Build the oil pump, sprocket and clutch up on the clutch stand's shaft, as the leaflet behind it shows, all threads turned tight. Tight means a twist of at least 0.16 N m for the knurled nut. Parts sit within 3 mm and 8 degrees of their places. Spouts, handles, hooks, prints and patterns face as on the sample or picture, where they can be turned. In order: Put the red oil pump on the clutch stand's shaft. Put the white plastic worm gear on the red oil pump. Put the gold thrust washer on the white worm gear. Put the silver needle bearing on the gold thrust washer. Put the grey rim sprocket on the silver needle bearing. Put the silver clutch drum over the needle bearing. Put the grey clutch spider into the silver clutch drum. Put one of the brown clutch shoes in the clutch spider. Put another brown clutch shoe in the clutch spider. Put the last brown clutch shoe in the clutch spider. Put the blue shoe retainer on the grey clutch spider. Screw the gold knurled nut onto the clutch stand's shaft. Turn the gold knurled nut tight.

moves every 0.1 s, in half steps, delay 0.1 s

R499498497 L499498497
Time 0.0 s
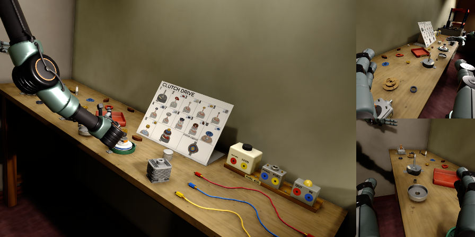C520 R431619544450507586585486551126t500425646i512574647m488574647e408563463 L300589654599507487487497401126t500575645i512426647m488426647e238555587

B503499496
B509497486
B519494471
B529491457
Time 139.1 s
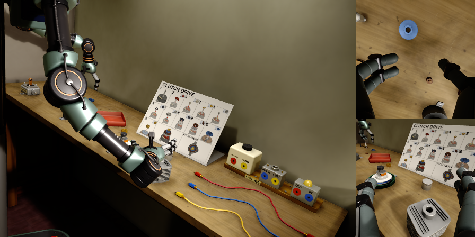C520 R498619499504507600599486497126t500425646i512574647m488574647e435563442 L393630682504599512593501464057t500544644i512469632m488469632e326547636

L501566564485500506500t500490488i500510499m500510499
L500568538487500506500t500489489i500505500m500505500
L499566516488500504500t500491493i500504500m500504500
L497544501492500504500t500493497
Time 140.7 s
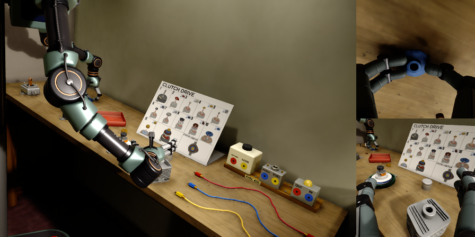C520 R498619499504507600599486497126t500425646i512574647m488574647e435563442 L394653691500600500593501464025t500522629i512479631m488479631e352558634

hold
hold
Lt500499500i500502500m500502500
Lt500495500i500505500m500505500
Li500505500
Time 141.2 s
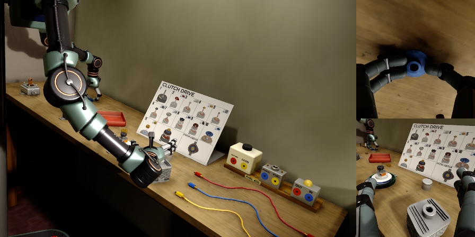C520 R498619498504507600599486497126t500425646i512574647m488574647e435563442 L394653691499600500593501464022t500520629i512481631m488481631e353558634

Li500499500m500505500
Lt500497500i500498500m500505500
Lm500499500
Lt500501500i500501500m500500499
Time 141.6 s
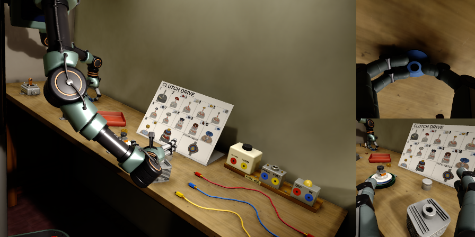C520 R498619498504507600599486497126t500425646i512574647m488574647e435563442 L394653691500600500593501464016t500517629i512481631m488485631e353558634

Lt500500499i500504499m500502499
Lt500498498i500505498m500505498
hold
Lt500496498i500504499m500504499
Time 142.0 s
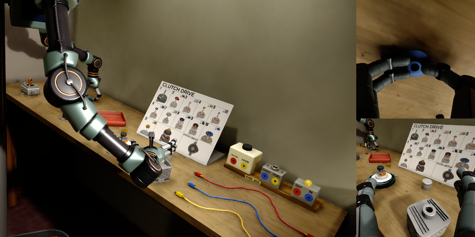C520 R498619499504507600599486497126t500425646i512574647m488574647e435563442 L394653691499600500593501464014t500517628i512485629m488486630e353558634

L498492499
L498482499
L497466501t500496499m500504499
L498452499m500505498
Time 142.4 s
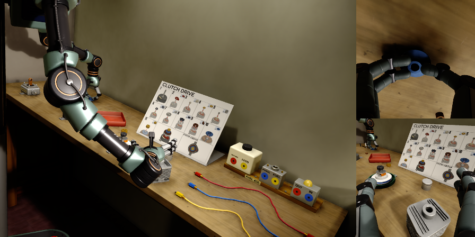C520 R498619499504507600599486497126t500425646i512574647m488574647e435563442 L394650691499600500593501464014t500516628i512485630m488486631e350558634

L500446500505506498500i500504499
L501450498510516495500
L501454498515524494500
L503460499519530494500
